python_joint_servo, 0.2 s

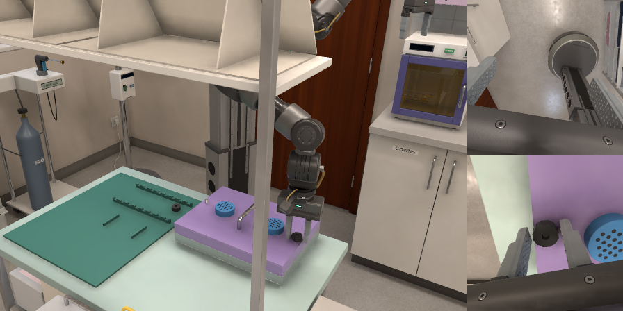R joints 86 19 -123 51 -60 17 3, 645 -298 85, -1 0 -100, -82 -58 0, 36. L joints -12 140 27 114 -72 46 139, 400 412 511, 0 0 -100, 0 -100 0, 110. Torso joints 928. Base. Camera 1314 -957 760, -75 50 -43, 55 83 1
right.servo_j([1.499, 0.323, -2.145, 0.898, -1.046, 0.304, 0.059])
right.gripper.move(0.036)
left.servo_j([-0.204, 2.438, 0.467, 1.989, -1.264, 0.810, 2.428])
left.gripper.move(0.110)
torso.move(0.928)
base.move(0.000, 0.000, 0.000)

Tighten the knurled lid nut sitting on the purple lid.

right.servo_j([1.537, 0.313, -2.259, 0.948, -0.955, 0.356, -0.372])
